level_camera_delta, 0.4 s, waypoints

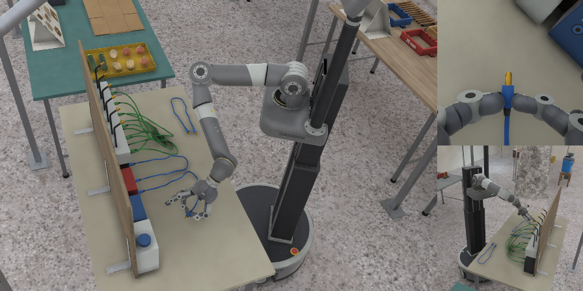R 14 1587 1062, -50 79 -36, -82 -29 50, 7, tips 0 -19 158, 30 95 176, 0 11 161, -30 94 176. Base. Camera 2454, 7 73 68, 100 -9 0

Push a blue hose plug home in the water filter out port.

R460499520502534508493t500519487i500499500m500469478r500500500 B500500500
